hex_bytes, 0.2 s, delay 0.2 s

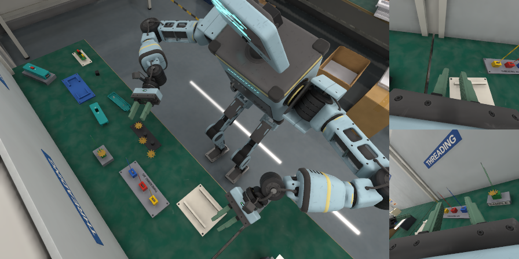R -175 733 508, -28 9 -96, -89 36 29, 45. L 122 781 138, -71 57 -41, -50 0 87, 24. Base. Camera 1702, 5 85 53, 100 -6 0

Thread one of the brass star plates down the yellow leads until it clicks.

71A89A83170556D7B3971800800800800800800C8E800800800
